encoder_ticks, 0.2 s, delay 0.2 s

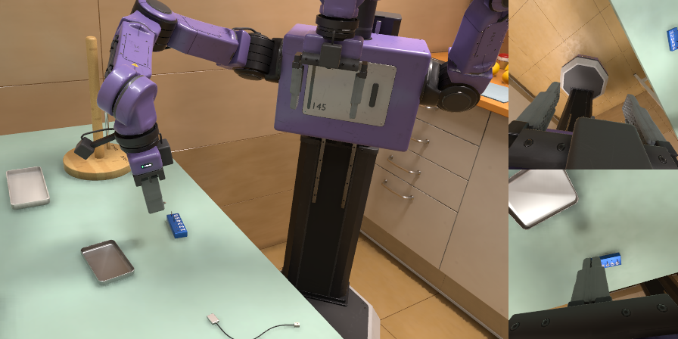R joints 117 43 54 75 92 102 46, 567 -292 73, -13 14 -98, -82 -57 3, 0. L joints 151 4 57 84 4 -100 87, 423 -32 253, 0 0 -100, 0 -100 0, 94. Torso joints 667. Camera 1234 15 525, -87 -17 -46, -24 97 8
3384,2541,2664,2900,3100,3204,2570,0,3762,2090,2698,3003,2095,915,3039,94,667

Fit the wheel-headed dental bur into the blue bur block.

3281,2515,2702,2757,3235,3314,2396,0,3761,2089,2698,3002,2095,915,3039,94,667
